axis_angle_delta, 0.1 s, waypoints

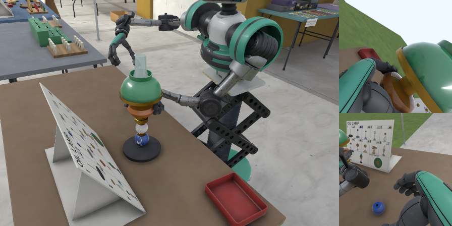R 475 -170 203, -28 64 -72, 92 40 0, 72, tips 15 3 124, 21 90 125, 4 90 125, -12 91 122, -27 92 108. L 516 229 184, 61 79 2, 79 -61 0, 86, tips 15 4 124, 24 -98 127, 6 -96 125, -10 -43 56, -22 -41 51. Base. Camera 712 898 618, -34 -76 -55, -92 38 5

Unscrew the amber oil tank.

right position: 0.0 0.0 0.0; rotation: -0.01 -0.98 -0.20 0.2; gripper: 7.2; thumb: 0.0 0.0 0.0; index: 0.0 0.0 0.0; middle: 0.0 -0.1 0.0; ring: 0.0 0.0 0.0; little: 0.0 0.0 0.0
left position: -0.2 -0.3 0.1; rotation: 0.00 0.00 -1.00 3.5; gripper: 8.8; thumb: 0.0 0.1 0.0; index: 0.0 -0.2 -0.1; middle: 0.0 -0.2 0.0; ring: 0.0 0.0 0.0; little: 0.1 0.1 0.1
base: 0.0 0.0 0.0
